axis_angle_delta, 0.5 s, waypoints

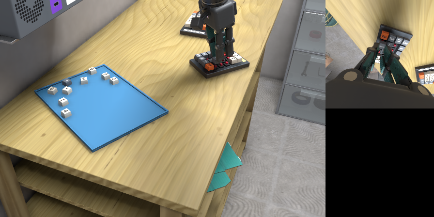R 610 -568 70, -19 -17 -97, 65 -76 0, 15. Camera 555 317 539, 19 -77 -61, -97 -24 1

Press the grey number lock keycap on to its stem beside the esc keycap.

position: 0.0 0.0 -0.2; rotation: 0.69 -0.71 -0.14 0.2; gripper: 0.5
